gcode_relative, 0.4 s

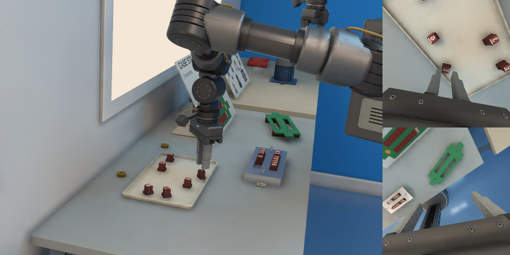R 466 -342 332, 0 0 -100, 0 -100 0, 110. L 479 240 51, 0 0 -100, 88 -47 0, 23. Camera -222 1287 561, 55 -77 -31, -80 -60 7

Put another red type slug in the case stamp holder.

T2 G91 G1 X-1.0 Y-0.5 Z-16.7
